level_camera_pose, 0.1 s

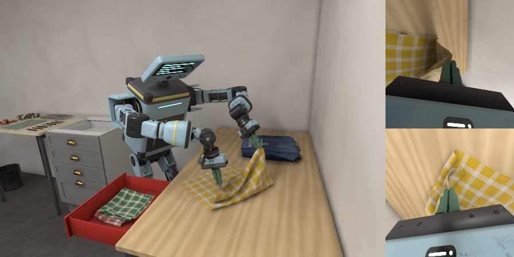R 90 533 942, 21 97 -12, -91 24 35, 2. L 306 441 1113, 39 73 -56, 42 -68 -60, 2. Base. Camera 1448, -1 29 96, 100 5 0
R522633486521597488409524535002 L576610528539573444542432440002 B500500500

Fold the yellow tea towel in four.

R521630485525596485413529541000 L576610528539573445542432440000
